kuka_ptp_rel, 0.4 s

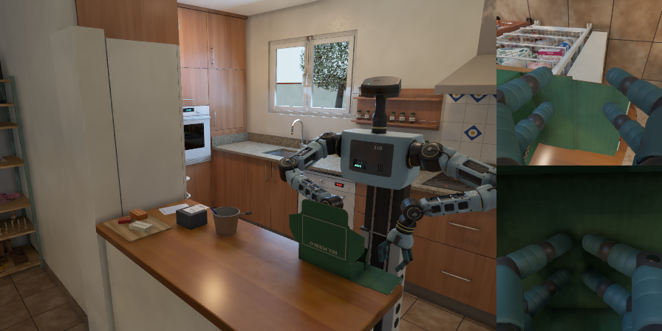R joints 70 16 -99 91 70 -77 -12, 405 -4 955, 0 -1 -100, -2 100 -1, 8, tips 19 -14 128, 19 10 128, -19 11 128, -19 -16 129. L joints 40 77 -72 134 63 -63 -31, 321 215 985, 8 -20 -98, -2 98 -21, 45, tips 18 31 131, 19 -31 131, -19 -31 131, -19 31 131. Torso joints 862. Base. Camera 1491 662 1627, -67 -70 -23, -72 69 -1

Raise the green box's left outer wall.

R: GRIP(19.7)
R: SET_thumb({thumb_x 0.0, thumb_y -1.1, thumb_z 0.1})
R: SET_index({index_x 0.0, index_y 3.5, index_z 0.7})
R: SET_middle({middle_x 0.0, middle_y 2.6, middle_z 0.8})
R: SET_ring({ring_x 0.0, ring_y -3.0, ring_z 1.7})
L: PTP_REL {A1 -1.78, A2 1.57, A3 -1.03, A4 1.51, A5 -3.55, A6 3.03, A7 1.81}
L: GRIP(45.6)
